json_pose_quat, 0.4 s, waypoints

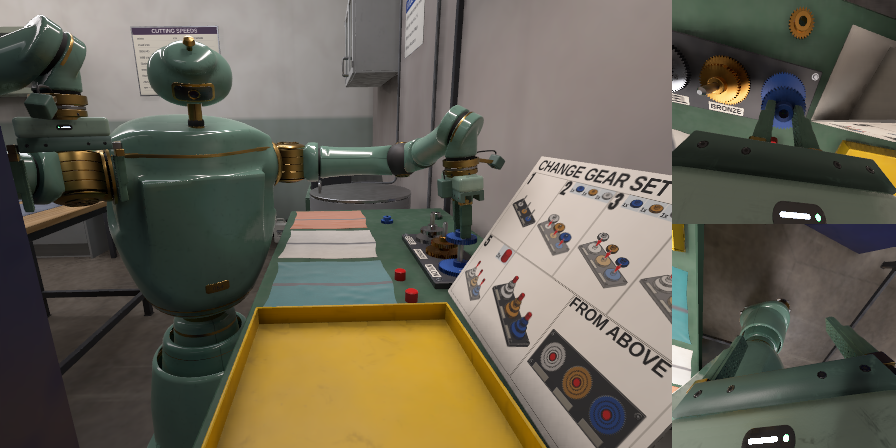R 331 -245 220, 0 0 -100, 0 -100 0, 110. L 569 403 106, 5 9 -99, 84 -55 0, 25. Base. Camera 1017 -241 322, -79 56 -26, 58 81 -1
{"right": {"position": [0.331, -0.245, 0.220], "rotation": [0.000, -1.000, 0.000, 0.001], "gripper": 0.110}, "left": {"position": [0.569, 0.403, 0.106], "rotation": [0.027, -0.878, -0.476, -0.045], "gripper": 0.025}, "base": [0.000, 0.000, 0.000]}

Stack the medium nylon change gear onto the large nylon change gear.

{"right": {"position": [0.331, -0.244, 0.220]}, "left": {"position": [0.569, 0.404, 0.098], "rotation": [0.028, -0.878, -0.475, -0.045], "gripper": 0.013}}
